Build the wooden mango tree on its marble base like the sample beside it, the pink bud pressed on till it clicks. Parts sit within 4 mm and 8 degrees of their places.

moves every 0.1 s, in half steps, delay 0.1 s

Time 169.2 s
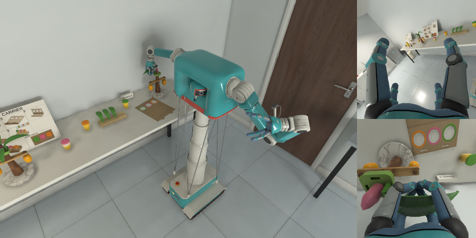C539 R438728692491599494401492510000t500493622i508500622m500507623r492500623e514682682 L583658437401513508505479598126t500573623i573500623m500427623r427500623e636708476

Rt500503498i496500498m499496498r505500497
Rt500501499i499500499m500499499r502500499
Rt500499500i501500500m500501500r499500500
Rt500498500i502500500m500502500r498500500
R500500500t500497500i503500500m500503500r497500500
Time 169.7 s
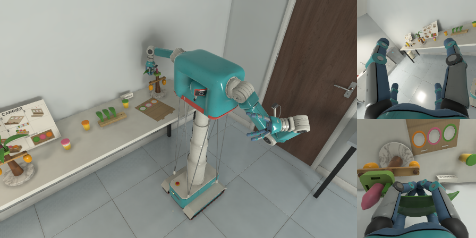C539 R438728692491599495401492510003t500492623i510500622m500508623r491500623e514682682 L583658437401513508505479598126t500573623i573500623m500427623r427500623e636708476

Rt500496500i504500500m500504500r496500500
Rt500494500i508500500m500508500r493500500
Rt500495500i506500500
Rt500496501i503500501
hold
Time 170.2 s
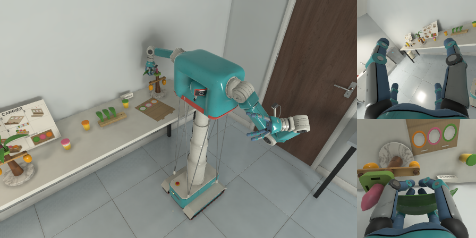C539 R438728692491599494401492510017t500485622i517500622m500515623r485500623e514682682 L583658437401513508505479598126t500573623i573500623m500427623r427500623e636708476

Rt500494501i504500501m500505501r495500501
R500494500t500487500i512500500m500513500r487500500
R500490500t500480500i520500500m500520500r479500500
R500488500t500482500i519500500m500519500r481500500
R500488500
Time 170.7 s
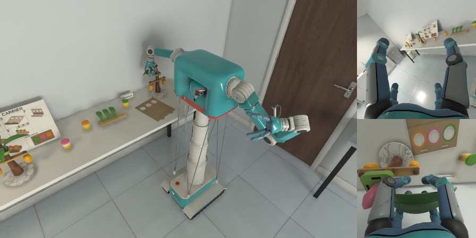C539 R438727692491599494401491510041t500472624i526500623m500527623r473500623e514681682 L583658437401513508505479598126t500573623i573500623m500427623r427500623e636708476

R500488500i507500500
R498488499r497500500
R498488499
R500490500
R500490500
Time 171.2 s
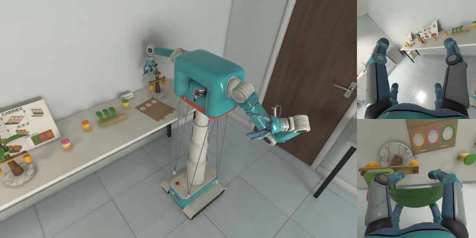C539 R438725692491599494401491510065t500461624i539500623m500539623r461500623e513680682 L583658437401513508505479598126t500573623i573500623m500427623r427500623e636708476

R500488500
R500488500
R500486500
R500484500
R500482500
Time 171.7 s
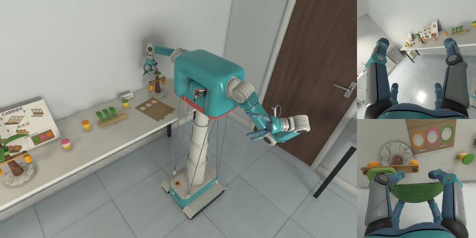C539 R438722692491599494401492510065t500461624i539500623m500539623r461500623e513679683 L583658437401513508505479598126t500573623i573500623m500427623r427500623e636708476

R500478500
R500474500
R500480500
hold
hold
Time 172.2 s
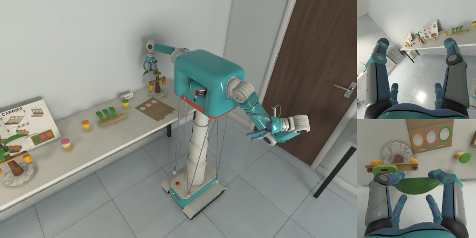C539 R438717692491599494401492510065t500461624i539500623m500539623r461500623e513677684 L583658437401513508505479598126t500573623i573500623m500427623r427500623e636708476

hold
hold
hold
R498498499
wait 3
R501488498
R499472497500502500500
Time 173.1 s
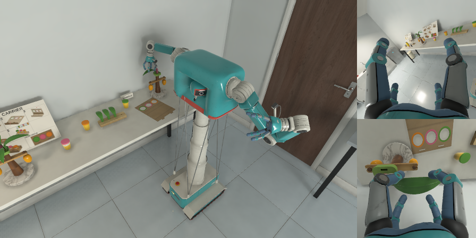C539 R438717692491599494401492510065t500461624i539500623m500539623r461500623e513676684 L583658437401513508505479598126t500573623i573500623m500427623r427500623e636708476

R494444494500506500500
R485426482500514500500
R460436450502528505500
R437458420506542513500
R426480408508552524500
